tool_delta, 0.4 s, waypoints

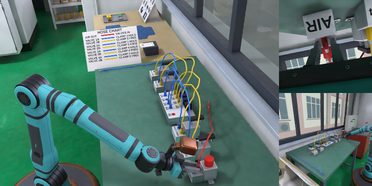R 173 938 820, 88 45 15, -16 0 99, 23. Base. Camera 1001, -4 55 83, 100 7 0

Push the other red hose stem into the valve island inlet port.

R474507450498505505500 B500500500
